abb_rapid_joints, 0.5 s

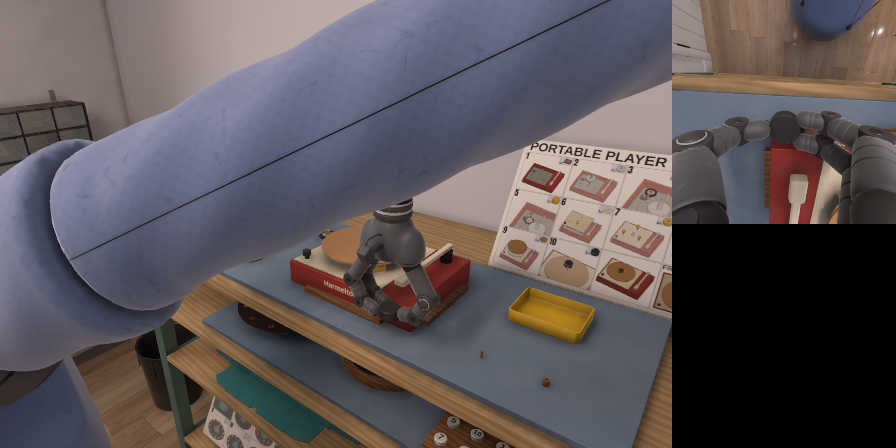R joints 131 50 -129 131 -69 16 76, 580 -290 65, 0 1 -100, 1 100 1, 27, tips 0 -27 158, 15 23 160, -15 22 160. Torso joints 567. Base. Camera 29 -657 506, 70 61 -39, 65 -76 -3
MoveAbsJ [131.1,49.8,-129.0,130.7,-69.2,15.5,75.7], vmax, fine, tool0;
g_MoveTo 27.5;
Set_thumb [0.0,-27.3,157.7];
Set_index [15.2,23.3,159.6];
Set_middle [-15.2,22.2,159.5];
Set_torso [566.8];
Set_base [0.0,0.0,0.0];

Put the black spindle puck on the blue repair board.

MoveAbsJ [128.0,49.7,-130.0,130.8,-67.7,11.9,75.8], vmax, fine, tool0;
g_MoveTo 12.3;
Set_thumb [0.0,-20.5,154.9];
Set_index [15.2,16.2,155.6];
Set_middle [-15.2,15.7,156.5];
Set_torso [568.1];
Set_base [-0.1,-0.1,-0.1];
